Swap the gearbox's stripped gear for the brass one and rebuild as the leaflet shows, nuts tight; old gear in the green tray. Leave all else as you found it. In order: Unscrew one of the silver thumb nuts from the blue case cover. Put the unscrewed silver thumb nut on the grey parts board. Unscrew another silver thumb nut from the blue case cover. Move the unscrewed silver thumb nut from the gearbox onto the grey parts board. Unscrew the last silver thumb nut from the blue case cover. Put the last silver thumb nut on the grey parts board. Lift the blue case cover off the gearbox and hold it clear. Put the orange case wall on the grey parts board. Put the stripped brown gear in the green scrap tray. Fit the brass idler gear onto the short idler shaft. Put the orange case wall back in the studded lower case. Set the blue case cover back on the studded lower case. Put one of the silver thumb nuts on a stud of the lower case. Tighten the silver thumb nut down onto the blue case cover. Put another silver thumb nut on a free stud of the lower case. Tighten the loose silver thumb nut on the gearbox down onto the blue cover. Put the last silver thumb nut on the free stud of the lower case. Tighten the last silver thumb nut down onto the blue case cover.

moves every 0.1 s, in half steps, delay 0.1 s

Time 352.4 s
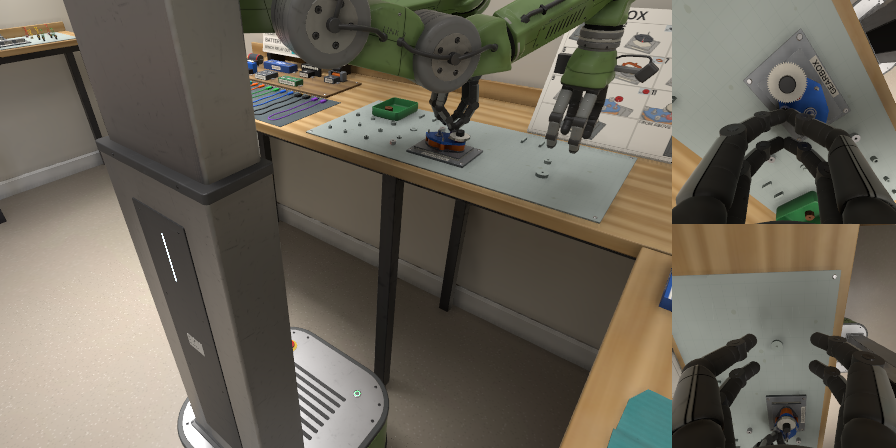C534 R603575432500600500436500423059t518462647i518538646m482538646r482462647e533533406 L562584478501600500400501492000t519507647i518496645m482494646r482506646e485525467

L513516494503622501500
L511516491503622501500
L509514488503614501500
L502500492503572501500
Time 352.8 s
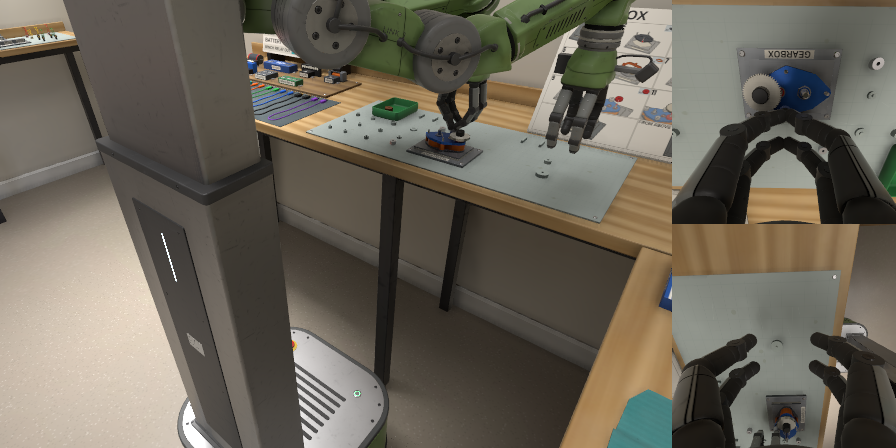C534 R603575432500600500436500423059t518462647i518538646m482538646r482462647e533533406 L566584476500600499438501578000t519507647i518496645m482494646r482506646e489527467

L496484498503520501500
L491484505502458499500
L486488508499408498500
L480496510499386498500
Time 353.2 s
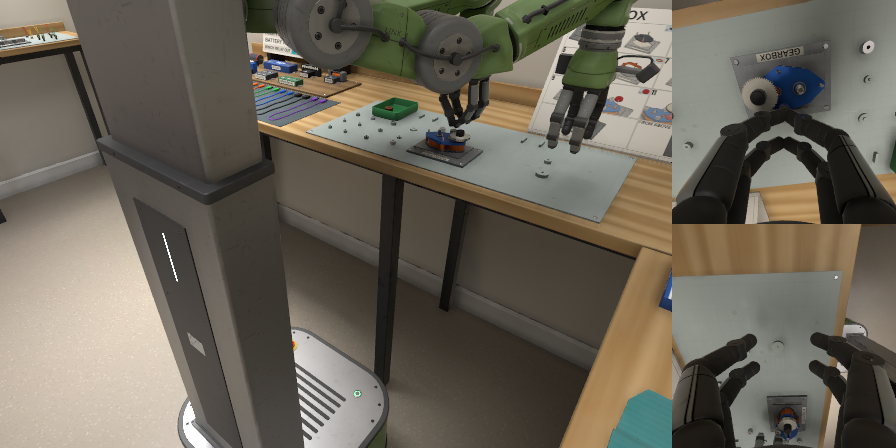C534 R604575432500600500436500423059t518462647i518538646m482538646r482462647e533533406 L565583477500600500429500570000t518506647i518495646m482494646r482506646e489526467

L479498508500380500500
L479500504500380500500
L480498498500380500500
L481500495500380500500t500493498i500507498m500506498r500493498
